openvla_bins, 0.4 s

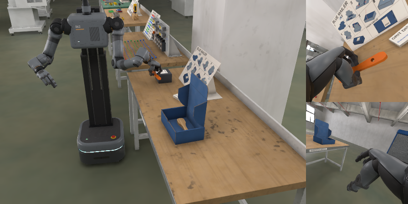R -657 -108 1857, 53 82 20, 34 2 -94, 52, tips 17 -1 124, 28 93 125, 6 44 75, -13 40 67. L 17 -199 2060, -2 80 59, -82 32 -47, 7, tips 17 -29 108, 25 -59 110, 6 -45 63, -14 -43 56. Base. Camera 907, -1 -89 -46

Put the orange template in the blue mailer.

128 128 128 128 128 128 140 128 128 128 128 128 128 128 128 128 128 128 128 128 128 128 128 128 128 0 128 128 128 128 128 128 128 128 128 128 128 128 164 128 128
